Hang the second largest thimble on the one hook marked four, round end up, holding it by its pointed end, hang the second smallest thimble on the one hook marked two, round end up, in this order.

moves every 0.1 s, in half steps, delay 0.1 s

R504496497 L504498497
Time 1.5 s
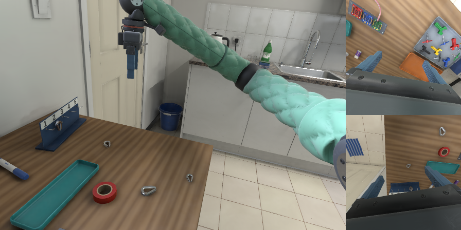C525 R472549425500600500507500400110e582549453 L436563258500600500507500400110e484525142

R501498498
R497500501502500501500
R490506501504498505500 L501496498
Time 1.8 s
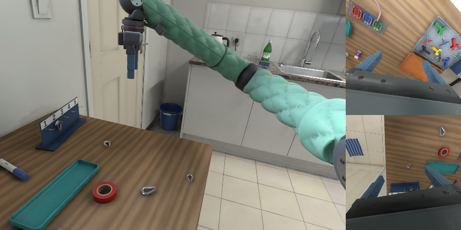C525 R472549425500600500507500400110e582548453 L436564258500600500507500400110e484525142

R482514504508496507500
R473522508510492510500
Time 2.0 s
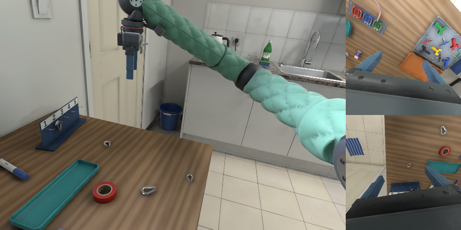C525 R470550426499600501507501400110e582548453 L436564258500600500507500400110e484525142

R466526513512490511500
R457532516516488513500
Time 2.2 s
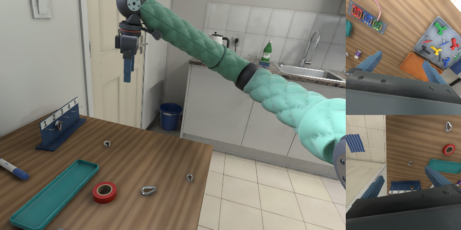C525 R467552427496600505510505401110e582548453 L435563258500600500507500400110e484525142

R451536519519486515500
R446540523525482516500
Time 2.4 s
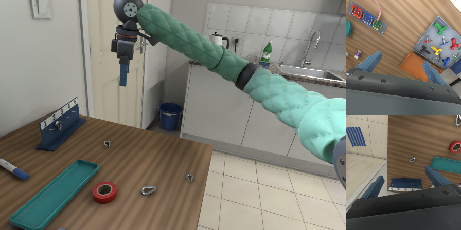C525 R463556429492599510513511401110e581548453 L435563258500600500507500400110e484525142

R444544528529478518500
R440544531532474517500
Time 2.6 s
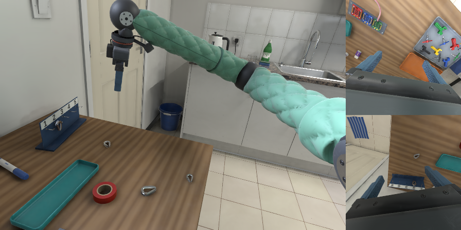C525 R455562432484597519520522405110e581547453 L435563258500600500507500400110e484525142

R437544532536470517500
R437540532539466517500
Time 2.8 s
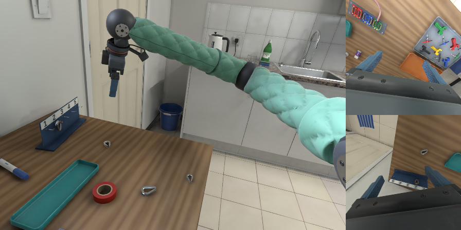C525 R451566435478594526526531408110e580547453 L435563258500600500507500400110e484525142

R440540531543462517500
R443538530547458514500
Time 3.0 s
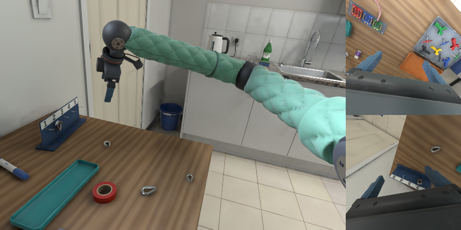C525 R444571438469588535534545417110e580547453 L435563258500600500507500400110e484525142

R445536525551454512500e494498499
R439522512553450508500e485476499
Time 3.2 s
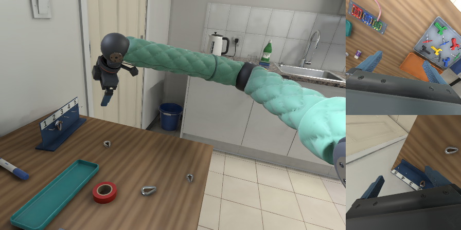C525 R437575442460580544542559431110e580548453 L435563258500600500507500400110e484525142

R448534508554446505500e496500500
R456534506558444502500
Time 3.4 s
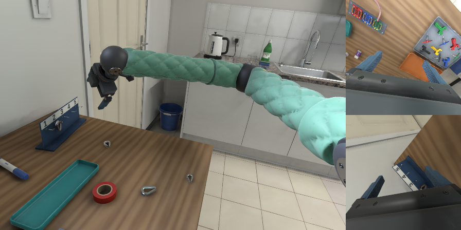C525 R431579444450571550551571451110e580548453 L436563258500600500507500400110e484525142

R462538498562442499500
R463520484565440497500
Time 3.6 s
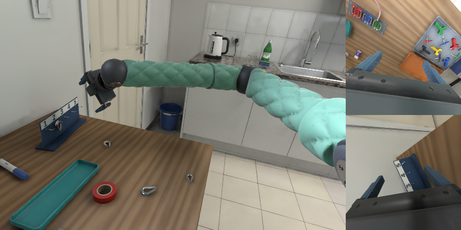C525 R426583445439560552558578478110e581551453 L436564257500600500507500400110e484526142

R470526472569438494500
R476520464568440492500
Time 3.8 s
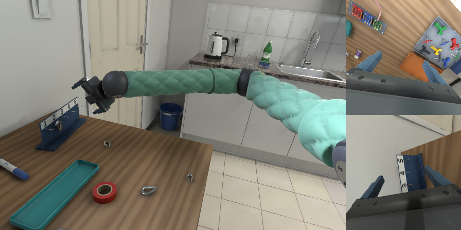C525 R422586443429549551561579509110e582553453 L435563258500600500507500400110e484525142

R483522456568444492500e506544497
R488522450566448492500
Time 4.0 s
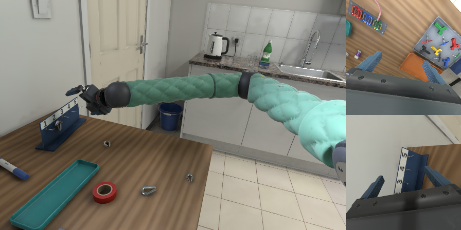C525 R418589439419538544557568547110e584557453 L436563258500600500507500400110e484525142

R490528442570444493500
R497534443564450491500
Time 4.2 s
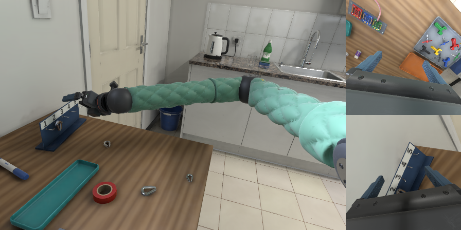C525 R417590436414533539551558563110e585561453 L436563258500600500507500400110e484525142

R504528450554458493500
R508524452546464495500
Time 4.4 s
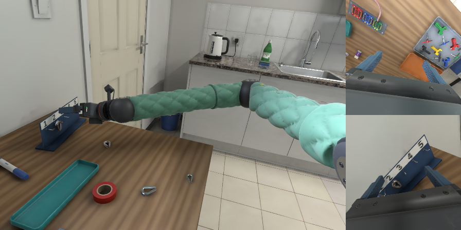C525 R416595430409528530539539583110e586563452 L436563258500600500507500400110e484525142

R510522460539470496500
R510520465532474495500e498508499
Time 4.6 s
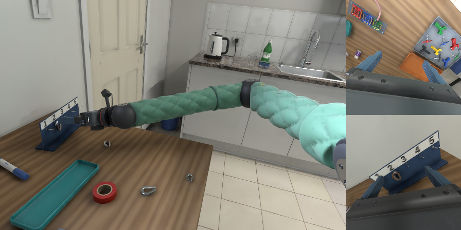C525 R416599424405525521526519595110e587564453 L435563258500600500507500400110e484525142

R510514474524480497500e430298498
R511508481517484498500e450346504 Le494504511
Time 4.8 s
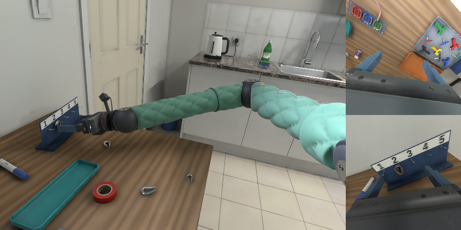C525 R417601422405525517520510598110e588565452 L436563258500600500507500400110e484525142

R516496500516490500500
hold
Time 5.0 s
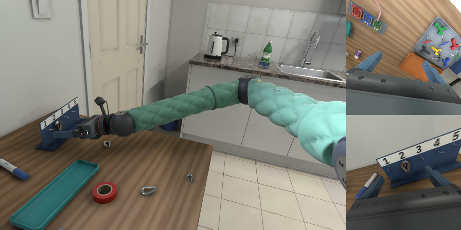C525 R414602416404524513515508599110e581555453 L435563258500600500507500400110e484525142

R536496531
hold
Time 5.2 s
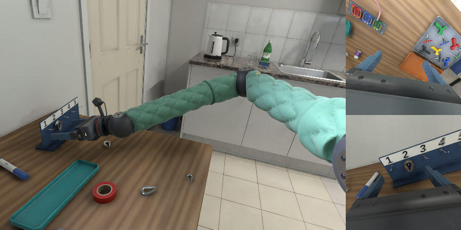C525 R413602415404524512514506599110e580551453 L435564257500600500507500400110e484525142

hold
R526508537508498498484
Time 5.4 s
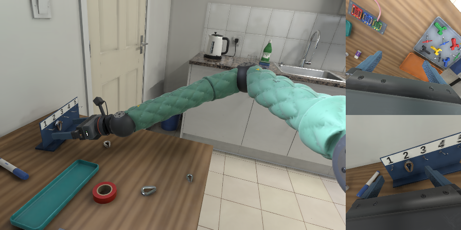C525 R415601415404524511512505599110e580547453 L436563258500600500507500400110e484525142

R517514536508498498460
R504522539508496498460
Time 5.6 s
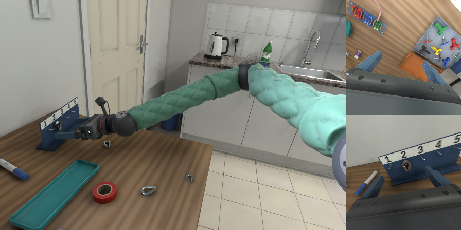C525 R416602417404524511512503599110e581545453 L436563258500600500507500400110e484525142

R490528535508494498460
R475524525505494498460
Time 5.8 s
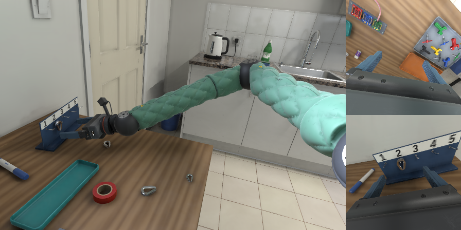C525 R416604421404524510511500599090e582545453 L436563258500600500507500400110e484525142

R471512516504496500464
R476502507
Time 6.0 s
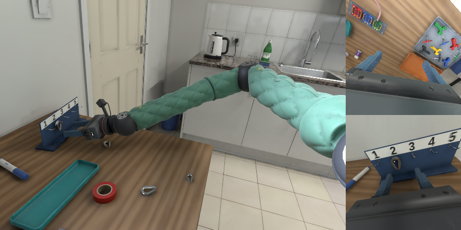C525 R414607424404525509508498600050e581548453 L436563258500600500507500400110e484525142

R484498500
R494496499
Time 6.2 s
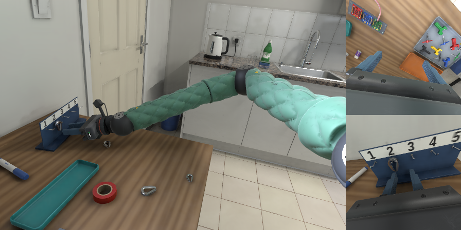C525 R410608425403525508507497600034e579552452 L435564258500600500507500400110e484525142

R500494500
hold
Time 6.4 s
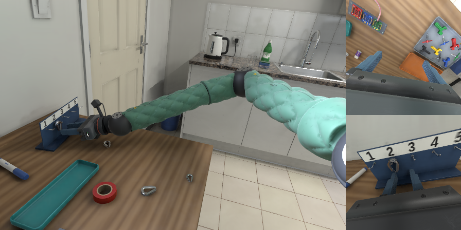C525 R409608425403525508507497600034e578553452 L435563258500600500507500400110e484525142

R503496499
hold
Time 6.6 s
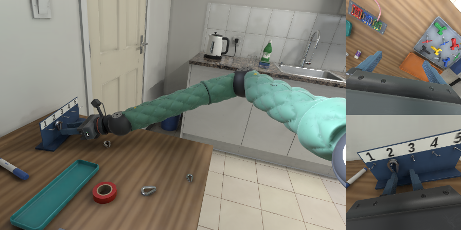C525 R409608425403525508508497600034e578553452 L435563258500600500507500400110e484525142

hold
R504494497
R505492498
hold
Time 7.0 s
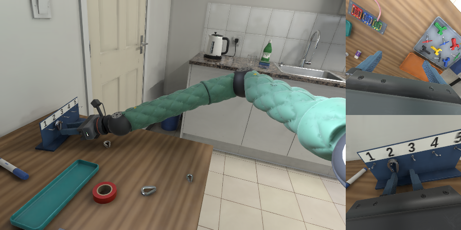C525 R409608425403525508508497600034e578553452 L435563258500600500507500400110e484525142

hold
hold
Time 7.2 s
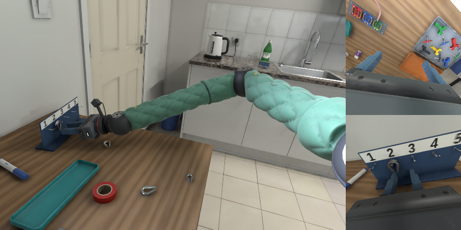C525 R410608425403525508508497600034e579552452 L436563258500600500507500400110e484525142

R504496493
R505496487497500501500
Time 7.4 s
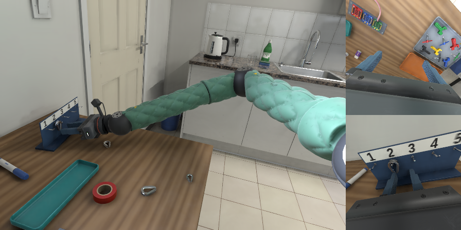C525 R410608425403525508508497600034e579552452 L435563258500600500507500400110e485525142

R504494480
R500494475495502502500
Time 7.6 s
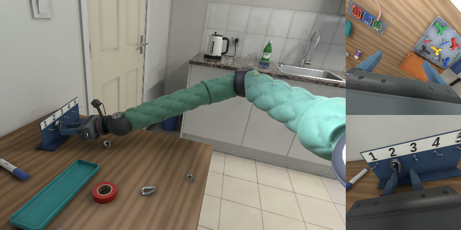C525 R410608423403525508508498600034e579553452 L435563258500600500507500400110e484525142

R490494481
R482496490
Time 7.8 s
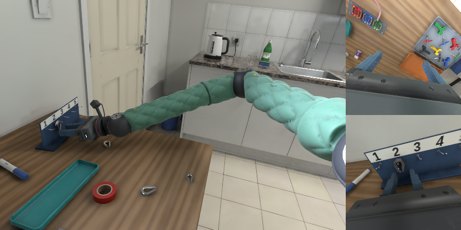C525 R409608421403524508508500600034e578554452 L436563258500600500507500400110e485525142

R481496497
R488496500
